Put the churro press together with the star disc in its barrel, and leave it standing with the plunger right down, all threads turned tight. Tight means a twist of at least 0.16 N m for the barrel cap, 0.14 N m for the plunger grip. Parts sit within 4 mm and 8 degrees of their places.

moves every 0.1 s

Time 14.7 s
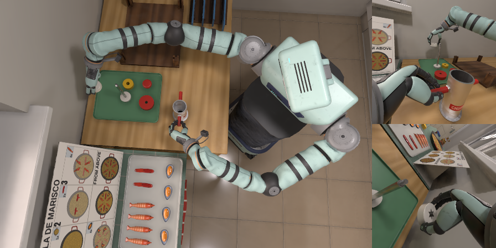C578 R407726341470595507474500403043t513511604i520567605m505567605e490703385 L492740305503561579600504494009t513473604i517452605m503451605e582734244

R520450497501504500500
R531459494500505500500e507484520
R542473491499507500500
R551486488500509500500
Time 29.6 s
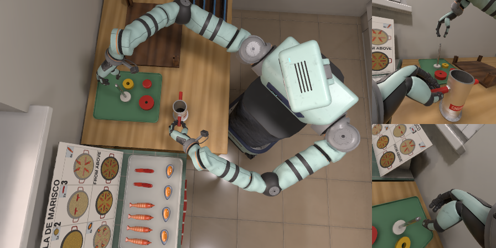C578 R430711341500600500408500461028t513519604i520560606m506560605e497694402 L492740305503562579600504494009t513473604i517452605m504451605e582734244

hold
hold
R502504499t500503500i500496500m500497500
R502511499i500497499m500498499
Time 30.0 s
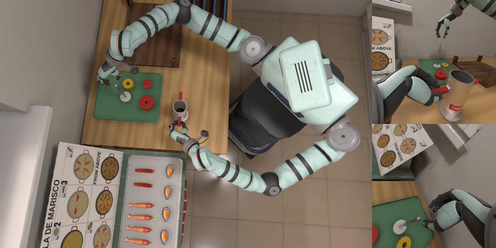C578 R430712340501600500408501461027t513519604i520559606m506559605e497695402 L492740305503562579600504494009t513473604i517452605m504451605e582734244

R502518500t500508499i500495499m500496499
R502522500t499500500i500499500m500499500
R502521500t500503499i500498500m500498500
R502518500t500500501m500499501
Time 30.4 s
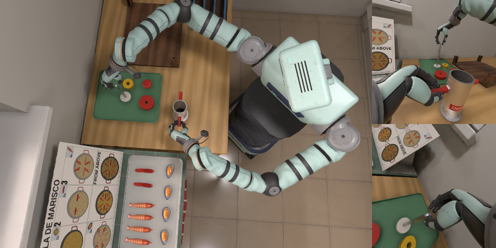C578 R430723340500600500408500460019t513523604i520555605m506556605e498696405 L492740305503562579600504494009t513473604i517452605m504452605e582734244

R502513500t500503500i500495500m500496500
R501507500m500496500
R502502500t500504500i500496500m500495500
R502499500t500504500i500495500m500495500
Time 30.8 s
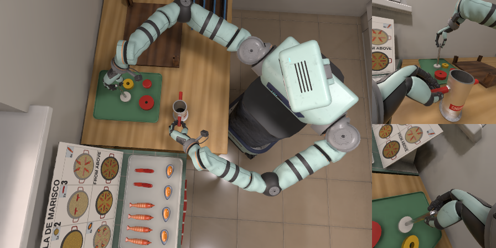C578 R430727340500600500408501461012t513526604i520551605m506551605e498697406 L492740305503562579600504494009t513473604i517452605m504452605e582734244

Ri500495500m500495500
Rt500504500i500495500m500495500
Rt500499500i500494500m500495500
Rt500501500i500499500m500499500
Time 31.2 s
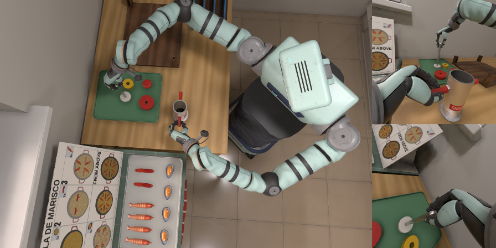C578 R430726340500600500408501461007t513527605i521546606m506546606e498697406 L492740305503562579600504494009t513473604i517452605m504452605e582734244

Rt500505499i499498499m500499499
Rt501511497i499497498m500498498
Rt501513496i498495498m499496498
Rt501511497m499495498
Rt501511497i498493498m499494498
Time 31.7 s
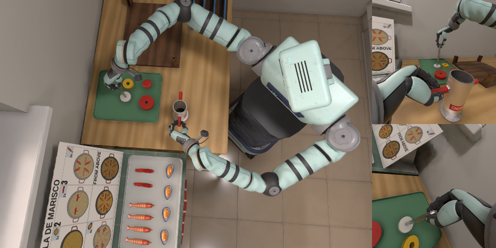C578 R430726340501600500408501460004t513530604i520547606m505547605e498697406 L492740305503562579600504494009t513473604i517452605m504452605e582734244

R502493500
R502486500
R501477500
R502469500
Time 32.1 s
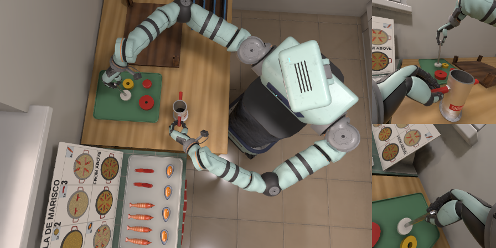C578 R430721340501600500408500460004t512530605i520546606m505546605e498696405 L492740305503562579600504494009t513473604i517452605m504452605e582734244

R504462500
R506456499
R511455497
R517459494
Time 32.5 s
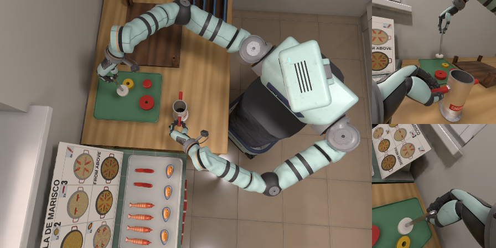C578 R432704340501600500408501460004t512530605i520546606m505546605e496693400 L492740305503562579600504494009t513473604i517452605m504452605e582734244

R524465493
R532471491
R538479489
R542486487500501500500
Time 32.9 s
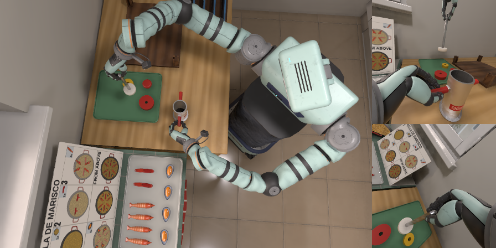C578 R445692336500600500408500461004t512530605i520546606m505546605e497689399 L492740305503561579600504494009t513473604i517452605m504451605e582734244

R545491486
R546494486
R546496486
R547497486
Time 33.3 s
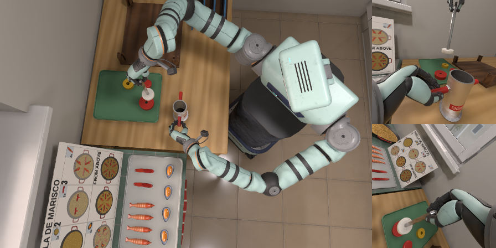C578 R464690330499600500408499462004t513530605i520546606m505546605e499686401 L492740305503561579600504494009t513473604i517452605m504452605e582734244

R547497485
R546497486
R543498487
R538500488
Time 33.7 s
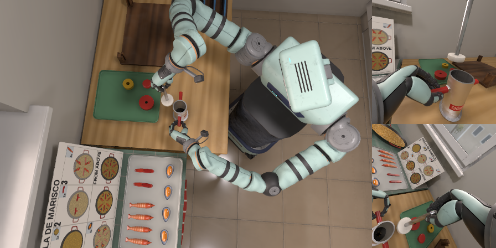C578 R483689324499600500408499462004t513530605i520546606m505546605e499682398 L492740305503561579600504494009t513473604i517452605m504451605e582734244

R531502490
R524503493
R516502496
R509502498
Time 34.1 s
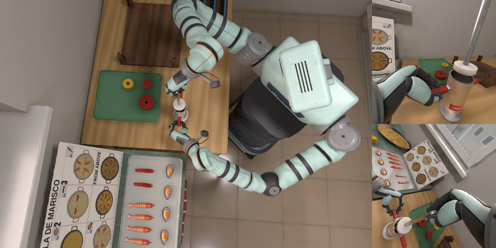C578 R493691321500600500408500461004t513530605i520546606m505546605e499679395 L492740305503561579600504494009t513473604i517452605m504451605e582734244

hold
hold
hold
R502498499
